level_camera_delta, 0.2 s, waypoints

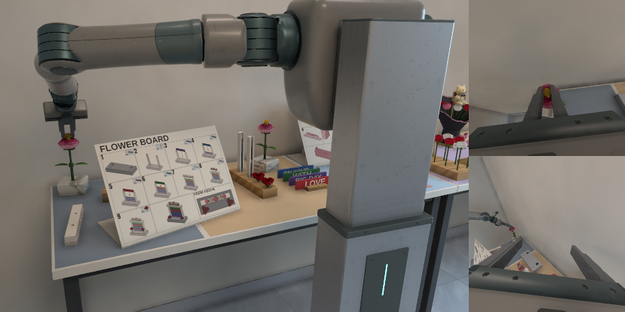R 200 100 1623, -91 35 21, 31 25 92, 128. L -587 363 1362, -29 72 63, 91 0 42, 19. Base. Camera 585, 0 31 95, 100 -1 0

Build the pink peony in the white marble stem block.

R500500500500500500500 L501505498500500500491 B500500500
